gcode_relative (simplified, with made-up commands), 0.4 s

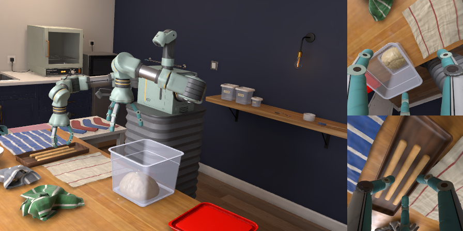R 540 -181 973, 0 0 -100, -5 100 0, 56, tips 0 -34 147, 32 18 147, -32 19 147. L 495 233 1173, 0 0 -100, 0 -100 0, 142, tips 0 82 147, 71 -41 147, -71 -41 147. Base. Camera 1334 1316 1579, -70 -67 -25, -70 71 9

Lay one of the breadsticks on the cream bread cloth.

T1 G91 G1 X8.6 Y-1.9 Z-10.7 A0.0 B0.0 C0.0 S42.3
T1 M100 (thumb) 0.0 5.5 -0.1
T1 M100 (index) -4.6 -2.6 0.0
T1 M100 (middle) 4.6 -2.8 0.0
